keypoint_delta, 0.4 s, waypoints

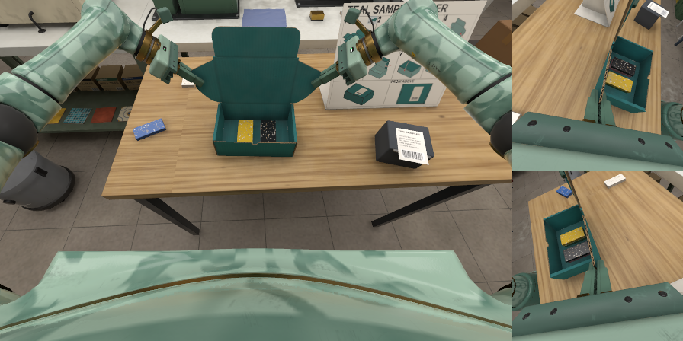R 171 362 476, -69 72 12, 19 2 98, 2. L -163 363 483, 69 72 10, 17 -2 -99, 2. Base. Head 0 62. Camera 1377, 0 88 47, 100 0 0

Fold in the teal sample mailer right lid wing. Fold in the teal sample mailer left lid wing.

R475500444522501573534501558 L523500444479502571466502556 B500500500 E499500
